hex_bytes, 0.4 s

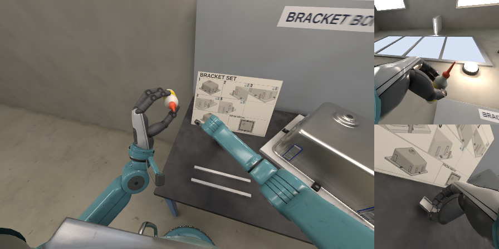R 170 572 407, -1 100 0, 79 0 61, 21, tips 15 28 124, 21 64 125, 4 64 125. L -45 217 276, 71 -26 65, 49 85 -20, 30, tips 16 -23 124, 21 -67 125, 4 -68 126. Base. Head 10 48. Camera 1387, 0 74 67, 100 0 0

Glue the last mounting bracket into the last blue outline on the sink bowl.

7E47C85F193EBE1636EF4800800800800800800800800800800800800800800800D6C800800800800800800800800800800800800800800
